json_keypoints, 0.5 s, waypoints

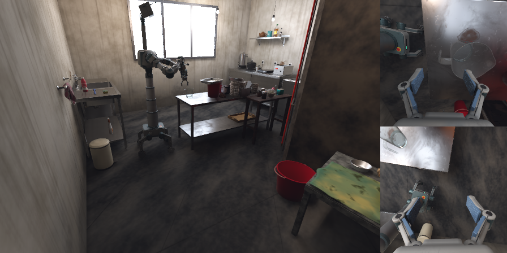R 435 -262 1167, 24 9 -97, 35 -94 1, 96. L 547 127 959, 1 0 -100, 99 17 1, 86. Base. Camera -240 -2654 1537, 27 87 -40, 95 -30 0
{"right": {"points": [405.7, -272.0, 1283.3, 414.5, -207.3, 1167.1, 455.5, -315.9, 1167.7]}, "left": {"points": [546.6, 127.0, 1079.4, 599.6, 136.0, 959.8, 495.1, 118.4, 959.0]}, "base": [0.0, 0.0, 0.000]}

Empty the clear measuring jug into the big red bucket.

{"right": {"points": [405.4, -271.6, 1283.4, 414.2, -207.1, 1167.1, 455.2, -315.6, 1167.9]}, "left": {"points": [547.4, 126.2, 1075.0, 601.0, 135.3, 955.8, 497.1, 116.9, 954.3]}}
